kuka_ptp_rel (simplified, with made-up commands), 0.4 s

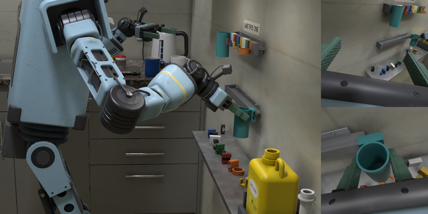R joints 24 57 -23 123 15 -70 -122, 498 -385 190, 79 -18 -59, -23 -97 0, 47. L joints 21 39 13 121 -82 58 -40, 456 264 370, 59 -80 -7, -80 -59 -9, 110. Torso joints 503. Base. Camera -166 -1626 572, 30 92 -25, 95 -30 2

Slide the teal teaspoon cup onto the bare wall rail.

R: PTP_REL {A1 4.06, A2 -5.02, A3 -3.79, A4 0.17, A5 -3.07, A6 -4.66, A7 -0.51}
R: GRIP(37.0)
